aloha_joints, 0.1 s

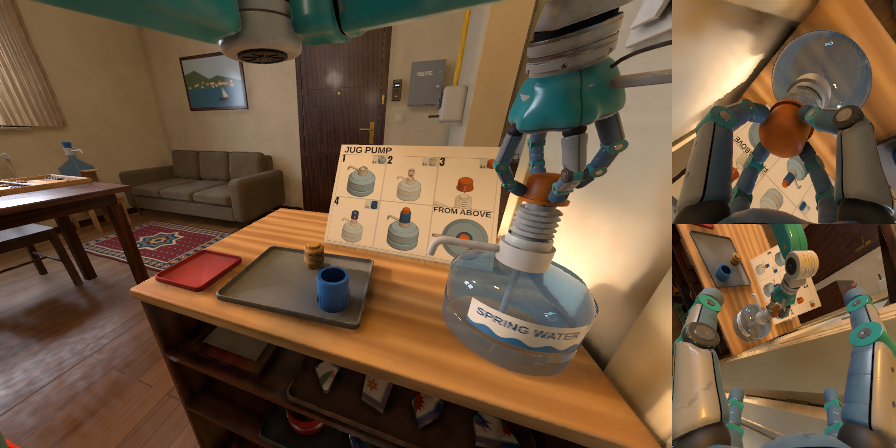R joints 20 107 52 140 -54 60 -60, 252 -195 523, 63 60 -50, 73 -68 10, 126, tips 0 -73 123, 72 0 123, 0 72 123, -72 0 123. L joints 93 30 -72 87 -103 77 -87, 531 -1 239, 34 -18 -92, -92 -29 -28, 39, tips 0 26 123, 27 0 122, 0 -26 123, -26 0 123. Torso joints 405. Head 35 22. Camera 153 54 295, 76 54 -37, 58 -82 0
[1.618, 0.521, -1.250, 1.518, -1.794, 1.344, -1.520, 0.31, 0.000, 0.026, 0.123, 0.027, 0.000, 0.122, 0.000, -0.026, 0.123, -0.026, 0.000, 0.123, 0.348, 1.866, 0.910, 2.437, -0.941, 1.048, -1.055, 1.00, 0.000, -0.073, 0.123, 0.072, 0.000, 0.123, 0.000, 0.072, 0.123, -0.072, 0.000, 0.123, 0.405, 0.616, 0.381]

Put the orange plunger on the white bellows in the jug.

[1.614, 0.519, -1.254, 1.520, -1.799, 1.340, -1.516, 0.19, 0.000, 0.018, 0.120, 0.016, 0.000, 0.119, 0.000, -0.014, 0.119, -0.014, 0.000, 0.119, 0.348, 1.865, 0.910, 2.437, -0.941, 1.048, -1.055, 1.00, 0.000, -0.073, 0.123, 0.072, 0.000, 0.123, 0.000, 0.072, 0.123, -0.072, 0.000, 0.123, 0.405, 0.616, 0.381]
